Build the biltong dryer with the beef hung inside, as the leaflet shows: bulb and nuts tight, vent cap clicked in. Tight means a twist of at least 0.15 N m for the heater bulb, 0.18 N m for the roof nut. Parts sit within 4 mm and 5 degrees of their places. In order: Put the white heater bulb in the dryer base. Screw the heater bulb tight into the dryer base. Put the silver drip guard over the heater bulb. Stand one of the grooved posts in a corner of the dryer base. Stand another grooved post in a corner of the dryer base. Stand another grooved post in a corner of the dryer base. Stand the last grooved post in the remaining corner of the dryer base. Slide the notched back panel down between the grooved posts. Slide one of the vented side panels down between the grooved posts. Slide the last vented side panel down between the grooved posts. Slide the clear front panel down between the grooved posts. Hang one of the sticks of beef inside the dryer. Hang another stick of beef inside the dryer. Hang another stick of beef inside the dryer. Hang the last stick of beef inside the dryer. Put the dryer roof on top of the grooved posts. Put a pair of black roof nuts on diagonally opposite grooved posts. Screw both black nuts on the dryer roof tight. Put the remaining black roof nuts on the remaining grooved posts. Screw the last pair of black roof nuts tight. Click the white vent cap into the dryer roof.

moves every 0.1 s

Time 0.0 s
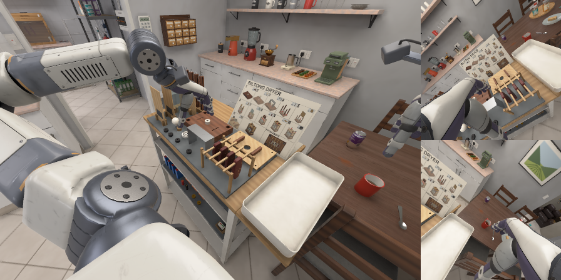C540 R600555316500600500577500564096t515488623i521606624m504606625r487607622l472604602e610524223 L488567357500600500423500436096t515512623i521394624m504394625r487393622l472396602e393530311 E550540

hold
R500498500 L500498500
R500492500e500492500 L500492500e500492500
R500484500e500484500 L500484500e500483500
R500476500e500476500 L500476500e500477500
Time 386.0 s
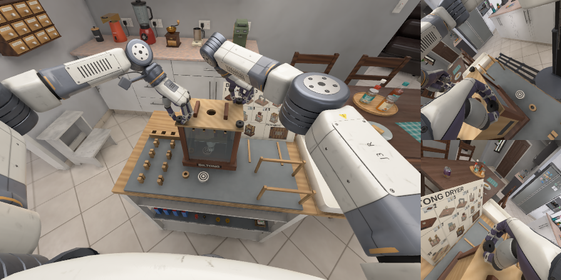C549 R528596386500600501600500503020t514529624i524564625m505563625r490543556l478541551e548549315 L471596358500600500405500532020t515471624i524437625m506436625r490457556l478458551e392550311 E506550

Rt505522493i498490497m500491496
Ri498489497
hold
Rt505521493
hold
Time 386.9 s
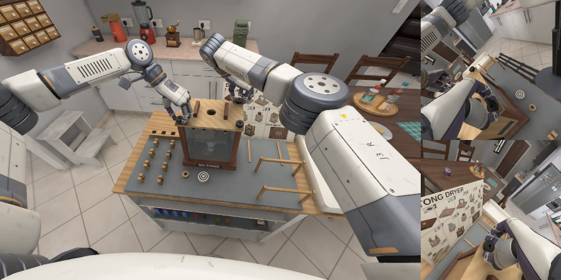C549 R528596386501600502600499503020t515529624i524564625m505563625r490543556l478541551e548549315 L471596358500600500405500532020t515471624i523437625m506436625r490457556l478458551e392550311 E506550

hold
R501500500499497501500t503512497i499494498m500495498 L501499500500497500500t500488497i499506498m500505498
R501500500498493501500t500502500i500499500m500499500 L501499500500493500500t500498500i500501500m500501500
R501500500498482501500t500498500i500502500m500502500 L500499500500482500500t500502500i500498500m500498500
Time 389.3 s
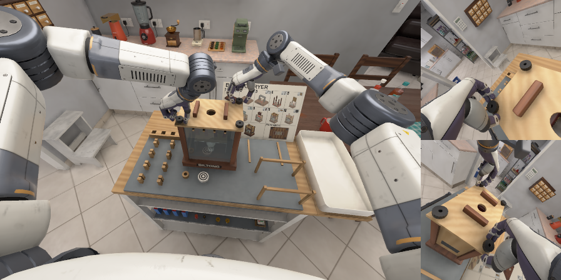C550 R529596386500600500400500503034t515522624i524571625m506571625r490540566l478539560e580556311 L471596358500600500593500463034t515478624i523429625m506429625r490460566l479461560e419526320 E506550

R499499499500479500500 L500499499499479500500
R500500499500492499500
hold
L501500500500500500500
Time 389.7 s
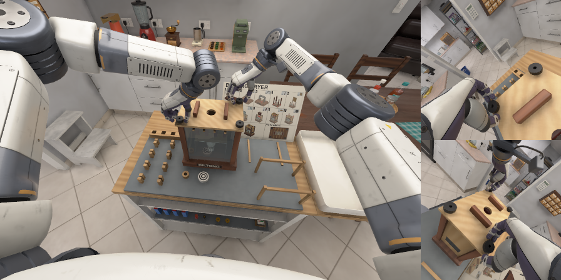C549 R529596385500600500401500490034t515522624i524571625m506571625r490540566l478539560e571554314 L471595357500600500597500475034t515478624i523429625m506429625r490460566l479461560e424523320 E506550

hold
Rt500504500i500496500m500497500 Lt500496500i500503500m500504500
R500500500500502500500t500505500i500495500m500490500 L500500500500502500500t500495500i500504500m500505500
R500500500500503500500t500505500i500495500m500495500 L500500500500503500500t500495500i500504500m500505500
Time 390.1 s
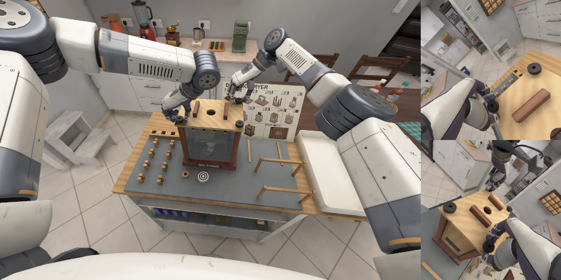C549 R529596385500600500400500492025t515526624i524567625m506566625r490540566l478539560e571554314 L471596357500600500597500474026t515474624i523432625m506433625r490460566l479461560e424523320 E506550

R500500500500505500500t500504500i500495500m500495500 L500500500500505500500t500495500i500504500m500505500
R500500500500507500500t501500500i500498500m500499500 L500500500500507500500t500496500i500504500m500505500
R500500500500517500500t501509498i499496499m500495499l501500499 L500500500500517500500t500501500i500504500m500501500
R501500500500529500500t502520494i499491497m499491496r500500497l501500497 L500500500500528500500t501491498i500503499m500504498l500500499e483493492
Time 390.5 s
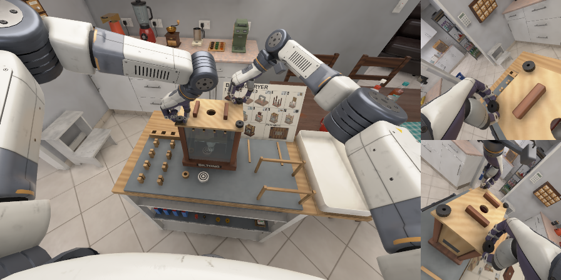C550 R529596386501600500400501507022t514527624i523565625m506564625r490540565l479539559e577555312 L471596358500600500591500459023t515474625i523435626m506436626r490460566l479461560e422522320 E506550

R501500500500540500500t503528489i498487495m499487494 L500500500500540500500t501480494i499507498m500508496r500500497l501500498
R500500499501546501500t503526491r500500497l501500497 L500500500500547500500t502473490i499510496m500511495l501500497
R499500499501549501500t503526491i498487496m500487495r500500497l501500498 L499500500500549500500t501475491r500500497e460499483
R499499500500549501500i498486496l500500498 L499500500500549499500i498512496m499512495r500500497l501500497
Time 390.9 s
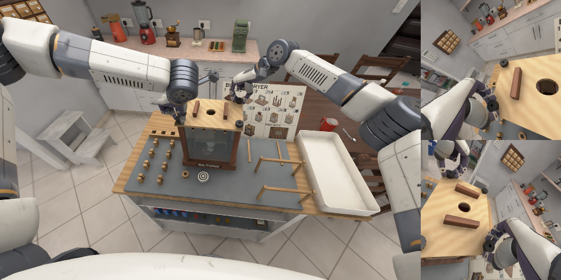C549 R529596386501600500422500563019t514529624i524564625m506563625r490540561l479539556e593556306 L471596358499600499551500414019t516470624i524435625m507436625r490460563l479461557e410521315 E506550

R499500500500549501500t503524492i498487496m500488495r500500497l500500498 L499499500500548499500t501477492r500500497e458504479
R499500500500549500500t503522492i498488496r500500497l500500498e504487498 L499500500500548499500i498511497r500500497l500499498
R499500500500549500500t503521494i498489497m500489496l500501498 L499500500500548500500t501478493r500500497l500500498
R499500500500549500500t503519494i498490497m500490496r500501498l500501498 L500500500500548500500t501479493m500511496l500500498
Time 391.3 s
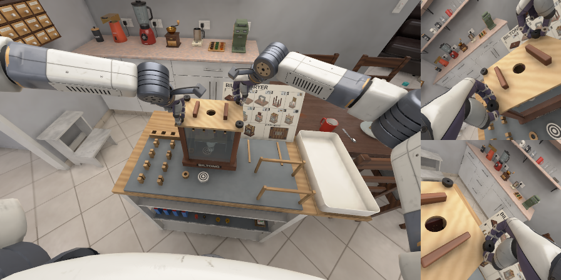C549 R529596385500600500476500597020t515529624i524564625m507563625r491540558l479540553e596551305 L471596358499600499489499401019t516470624i524435625m506436625r490460559l479461554e394524307 E506550

R499500500500547500500e479488510 L500500500500546499500r500499498l500499498e469512479
R500500500500545500500t502518494i498491497m499491496l500501499 L500500500500545499500t500480493i499511497
R500500501500544500500t502517495i499491497r499501499l500501499 L500500500500544499500t500481494i499510497m500510496r500499499l500499499
R500500501500543500500m499491497 L500500500500542499500r499499499l500499499
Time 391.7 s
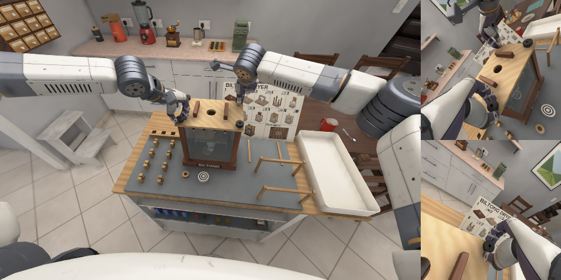C549 R529596386500600501534500594020t514529624i524564625m506563625r490541557l478541552e588548309 L471596358499600500435499424019t515470624i524436625m506436625r490459557l479459552e385528301 E506550

R500500500500541500500r499501499l500501499e463496513 L500499500500540499500t501482494e491523499
R500500500499542500500t503519494r500501499 L501499500500541499500i498509497r500499499l500499499e494535505
R500500500499544500500 L500500501500543500500r500499499e500543511
R500500500499546500500t503518495r500502499 L500500501500546500500i498508498m500509497e508543516
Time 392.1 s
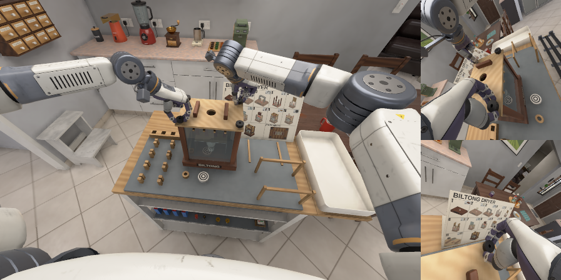C549 R529596386500600501579500561020t514529624i524564625m506563625r490542556l478542551e573547313 L471596358499600500405499469020t515470624i524436625m506436625r490458556l478458551e383540302 E506550

R500500500499547499500 L500500500500548500500r500499499
R500500500499548500500 L501500500500548499500
R500500500499543500500 L501500500500543499500
R500500499499527500500 L501500500500527500500
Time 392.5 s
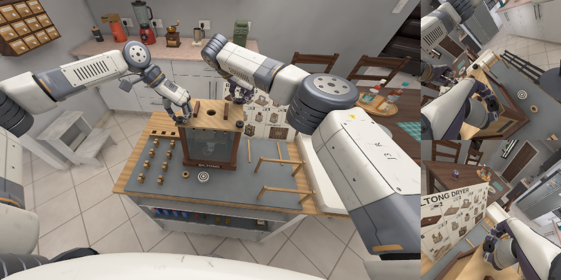C549 R529596386500600501600500507020t514528624i524563625m506563626r490543555l478542551e553549315 L471596358501600500404501528020t515470624i523435625m506436626r490457556l478458551e391550310 E506550

R500500499499511500500
hold
Rt504517495i498493498m500492496
Rt503515496m500493497 Lt501484495
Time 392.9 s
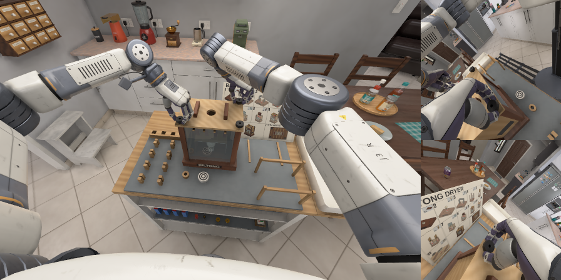C549 R529596386500600500600500503020t515528624i524564625m506563625r490543555l478542551e548550315 L471596358500600500405500532020t515470624i523435625m506436626r490457556l478458551e392550311 E506550

R500500500500498500500t501507498i499497499m500497498 L500500501500498500500t500493498i500504499m500504499
R500500500500495500500t499500500i501500500m500501500 L500500500500495500500t500501500i500499500m500499500
R500500500500486500500t499497500i501502500m500503500 L500500500500485500500t500502500i500497500m500497500e490495492
R501500500500474500500t499496500i500504500m500505500 L500500500500474500500t500504500i500495500m500495500
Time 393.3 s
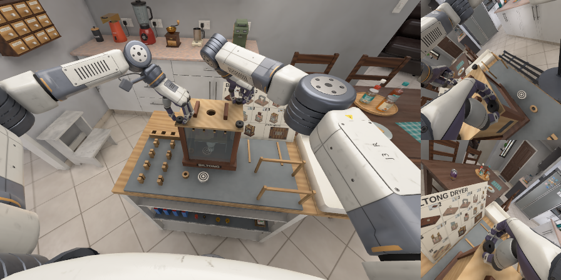C549 R528596386500600501599500515024t514526624i524565625m506565625r490543555l478542551e552549315 L471596358500600500402500519024t515473624i523433625m506434626r490457556l478458551e391550310 E506550

R501500500500462500500t500494500i500506500m500508500r500499502l500499501e548494499 L500500500500462500500t500505500i500494500m500493500r500502502l500501501
R501500499499455500500t500497500m500506500r500498506l501498505 L500499499500455500500i500496500m500496500r500502506l501502505e477484478
R500500499499453500500t501499500i500503500m501503500r500498504l500498504 L501499499500452500500i500499500r500501505l500501504
R500500499500454500500r500497504l501498504 L501499499500454500500r500501503l500501503
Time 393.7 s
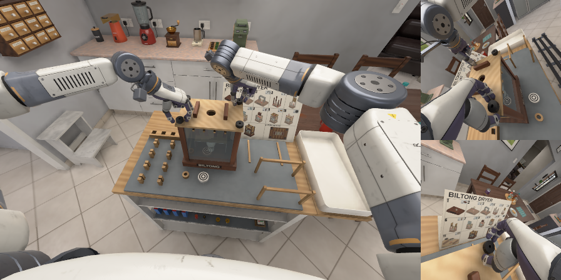C549 R529596386501600500574499567034t515522624i524571625m506572625r490541560l478540555e570547314 L471596358500600500408499462034t515477624i523429625m506429626r490459561l478460555e383545303 E506550

R500500500500456501500r500498504l501498503 L501500500500456500500r500500505l501502503e494483491
R501500500500457501500m500499500l501499503 L500500501500456500500e502479497
R501500501500457501500 L500500501500456500500l501501503
R501500500500456500500r500500502e535504486 L500500500501455500500r500500502
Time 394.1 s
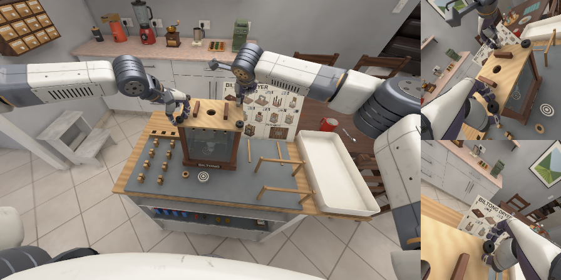C549 R529596385501600500524500597033t515523624i524571625m506571625r490539564l479538558e586548309 L471596358500600499444499417034t515478624i523429625m506429626r490459565l479462558e383537301 E506550

R500500500500455500500l500500501 L500500500501454500500
R500500500500452501500e525502488 L501500500500451500500l500499501e527487521
R500501501499450501500r500501501l500501501 L501500501500449500500
R501500502500450501500 L501500501500449501500
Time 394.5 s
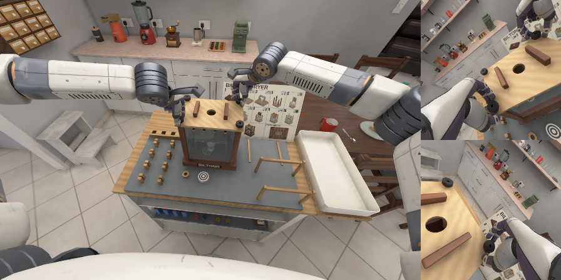C549 R528596385501600500461501592033t515523624i524571625m506571625r490540566l479539559e596549305 L471596358501600500505500400034t515478624i523429625m506429626r490460566l479461559e391533308 E506550

R501500502500451501500 L501500501500451501500e542490526
R501500502500452501500 L500501501499451501500
R500500501499451500500 L499500500499450501500
R499500500500451500500 L499501499499450501500e542499520
